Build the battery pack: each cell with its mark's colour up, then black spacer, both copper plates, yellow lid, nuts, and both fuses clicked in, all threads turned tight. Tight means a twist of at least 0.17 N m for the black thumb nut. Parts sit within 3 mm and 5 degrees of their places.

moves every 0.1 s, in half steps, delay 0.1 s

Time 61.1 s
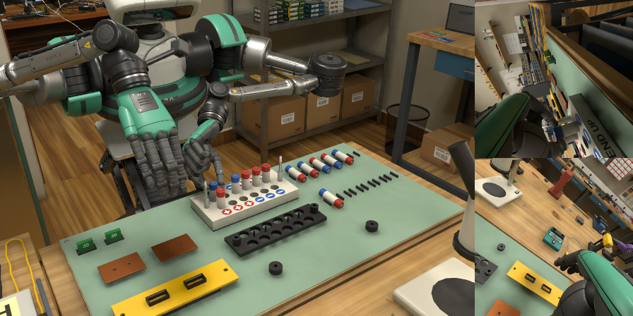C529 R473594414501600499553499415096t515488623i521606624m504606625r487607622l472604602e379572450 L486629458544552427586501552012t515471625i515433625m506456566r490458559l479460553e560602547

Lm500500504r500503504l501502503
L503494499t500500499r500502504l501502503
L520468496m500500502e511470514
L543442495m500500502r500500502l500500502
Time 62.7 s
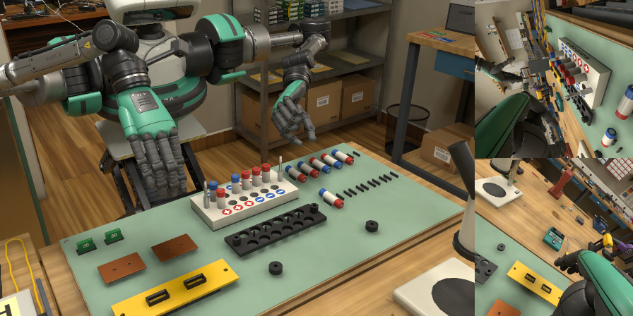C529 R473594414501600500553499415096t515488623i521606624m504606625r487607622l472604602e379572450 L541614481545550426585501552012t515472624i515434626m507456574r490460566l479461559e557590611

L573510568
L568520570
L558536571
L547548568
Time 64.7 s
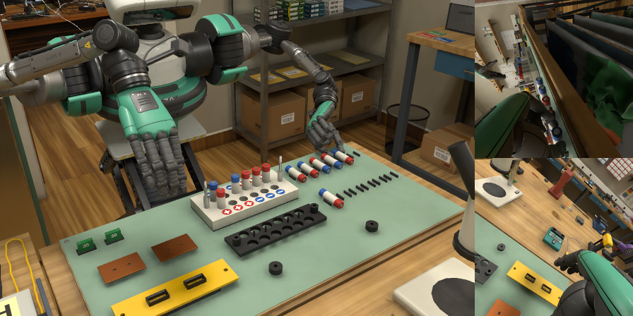C529 R473594415501600499553499415096t515488623i521606624m504606625r487607622l472604602e379572450 L562642514547550427584499554011t515472624i516435626m507456574r490460566l479461559e531599637

L498500499
Li499499500
hold
Li499498501
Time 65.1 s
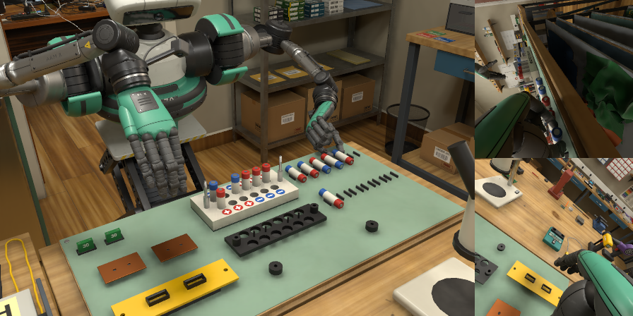C529 R473594415501600499553499415096t515488623i521606624m504606625r487607622l472604602e379572450 L562642513547550427584499554011t515472624i515435625m507456575r490460566l479461559e531599637

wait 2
Lt500496500i501505500
hold
Li501506500
Lt500501500i500502500
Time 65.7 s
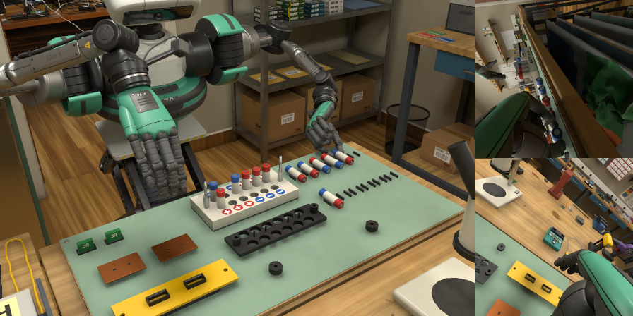C529 R473594414501600499553499415096t515488623i521606624m504606625r487607622l472604602e379572450 L562642513547550427584499554007t515469624i516438626m507456575r490460566l479461559e531599637

Lt500496499i500505498m500501499
Lt500491498i501509497m500500497r500500497l500500498
Lt501487496i502511496
Lm500500497l501500497
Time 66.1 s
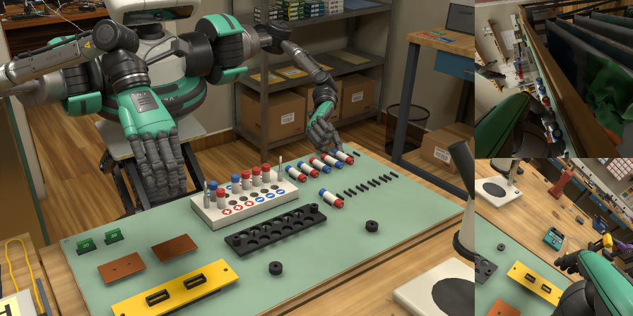C529 R473594414501600499553499415096t515488623i521606624m504606625r487607622l472604602e379572450 L562642513547550427584499554006t515469624i516440625m507456573r491460564l479461558e531599637

L496484498i502511497m500500497r500500497
L493458496503498504500t501489497m500500497l501499498
L482432487506494510500m500500497r499500497l500500498e508474497
L467416472511490519500
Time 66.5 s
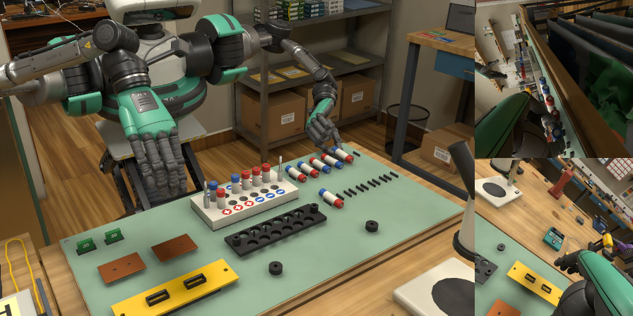C529 R473594415501600499553499415096t515488623i521606624m504606625r487607622l472604602e379572450 L561637513547552429584500555005t515468624i516440626m507456569r491460561l479460555e532596637

L456408462514488525500i501512496m500500497r500500497l500500498
L452408458517486529500
L450410453518484531500m500500497r500499497l500499498
L444416447520480537500
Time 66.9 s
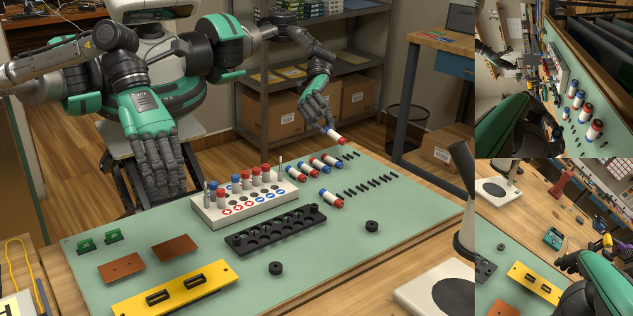C529 R473594414501600499553499415096t515488623i521606624m504606625r487607622l472604602e379572450 L552618505542568439578508562005t515468624i516440626m507456566r490460558l479460553e542587629

L438428445522478540500m500500497l500499499
L436446441525476544500
L436464439526476546500t502489497m500499498r500499499l500499499
L436478439526476546500
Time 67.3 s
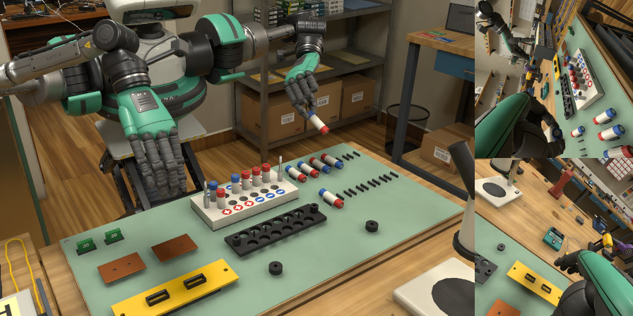C529 R473594415501600499553499415096t515488623i521606624m504606625r487607622l472604602e379572450 L538606494526587458564517575006t515468624i516440626m507456563r490459557l478459552e558587608

L436488441526476546500
L435494443526474546500r499498499e531502388
L435498443526476546500
L437498442527476545500
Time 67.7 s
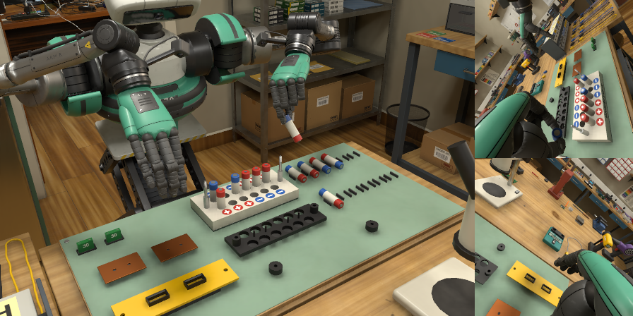C529 R473594414501600499553499415096t515488623i521606624m504606625r487607622l472604602e379573450 L523604482500598480543518588006t516468624i516440626m507455562r490457556l478459551e566588584

L437500442527476545500
L437502442526476546500
L433506442525478544500
L430514438523480538500e490506421
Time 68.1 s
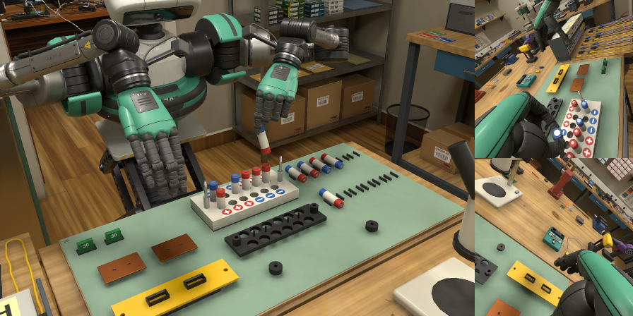C529 R473594414501600499553499415096t515488623i521606624m504606625r487607622l472604602e379572450 L509605471469595498522510597006t516468624i516440626m507455562r489457556l478458551e566590565

L433530442518484531500e486508430
L442544451512488521500
L460558469505492512500
L482572487502496505500
